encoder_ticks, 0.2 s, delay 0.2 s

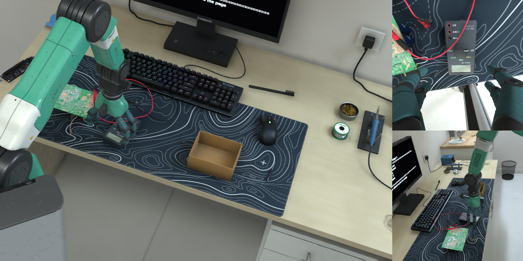R joints 54 57 104 1 19 91, 345 -387 72, 0 1 -100, -83 -56 0, 113, tips 18 -65 147, 18 64 147, -18 64 147, -18 -65 147. Torso joints 877. Camera -863 123 1581, 55 -37 -75, -45 -89 11
2660,2700,3227,2058,2268,3085,113,18,-65,147,18,64,147,-18,64,147,-18,-65,147,877

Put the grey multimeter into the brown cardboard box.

2661,2739,3210,2059,2245,3083,96,18,-59,147,18,53,147,-18,54,147,-18,-55,147,877
